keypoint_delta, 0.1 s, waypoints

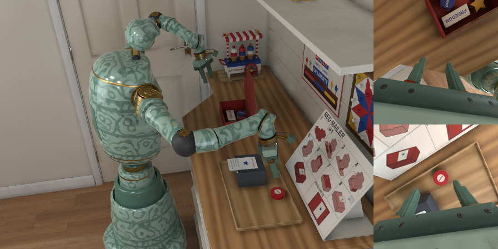R 264 938 1155, 25 97 -3, -20 2 -98, 74. L 44 890 1866, 24 97 -7, -61 9 -79, 45. Base. Camera 1072, -4 53 85, 100 8 0

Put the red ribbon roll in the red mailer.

R500510491503499498502498498 L500501501499499500499499500 B500500500
